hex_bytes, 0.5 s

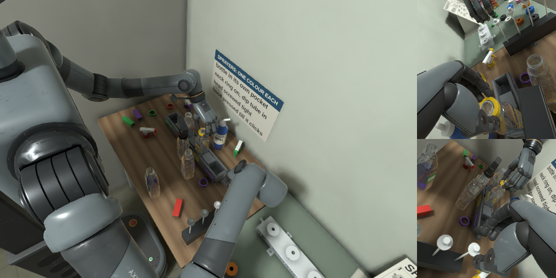R 146 700 364, 0 100 0, -36 0 93, 36, tips 17 20 124, 26 73 124, 6 73 125, -15 74 121. L 43 723 647, 0 100 0, -72 0 69, 34, tips 17 -20 124, 26 -69 125, 6 -71 124, -14 -64 121. Base. Camera 907, 7 77 64, 100 -9 0

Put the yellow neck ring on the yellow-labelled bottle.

8008008008008008009E68008008008008008008008008008008008007F88008A6800800800A217ED8C281E80D78B81A8007A28188027EC800800800800
